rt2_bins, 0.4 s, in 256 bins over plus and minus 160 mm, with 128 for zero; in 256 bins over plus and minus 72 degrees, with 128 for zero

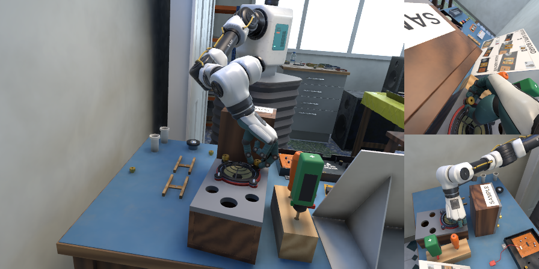R 466 -524 136, -6 -4 -100, 74 67 -7, 14, tips 16 36 123, 24 65 125, 5 64 125, -10 41 58, -22 40 52. Base. Camera 893 -1044 456, -73 58 -36, 60 80 7

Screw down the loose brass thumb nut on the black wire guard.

0 129 128 128 128 128 158 221 128 128 128 127 127 127 128 128 128 128 128 128 128 128 128 128 128 128
